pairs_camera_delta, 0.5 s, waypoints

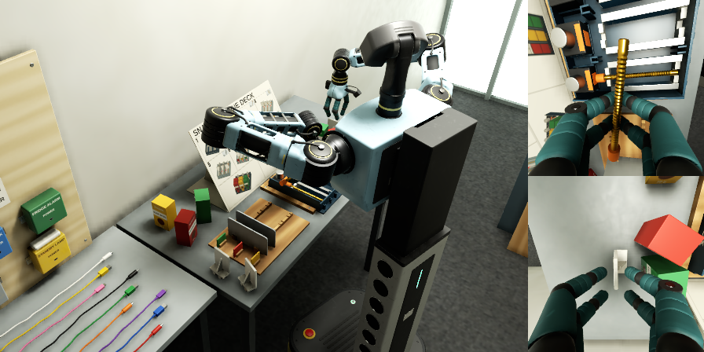R 276 -242 1943, -1 78 63, -59 50 -63, 22, tips 18 -19 131, 19 19 131, -19 19 131, -19 -19 131. L 104 2 1671, -13 70 70, 72 56 -42, 0, tips 19 7 130, 19 -2 129, -19 -4 129, -19 4 129. Base. Camera 1948, 1 -78 -63

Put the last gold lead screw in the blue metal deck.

R: grip=+1 thumb thumb_x=+0 thumb_y=+0 thumb_z=+0 index index_x=+0 index_y=+0 index_z=+0 middle middle_x=+0 middle_y=+0 middle_z=+0 ring ring_x=+0 ring_y=+0 ring_z=+0 | L: position x=+41 y=-19 z=+33 rotation rx=-5.2 ry=+37.0 rz=+26.7 thumb thumb_x=+0 thumb_y=-8 thumb_z=-4 index index_x=+0 index_y=+12 index_z=-7 middle middle_x=+0 middle_y=+12 middle_z=-6 ring ring_x=+0 ring_y=-12 ring_z=-6 | base forward=+0 left=+0 turn_left=+0.0
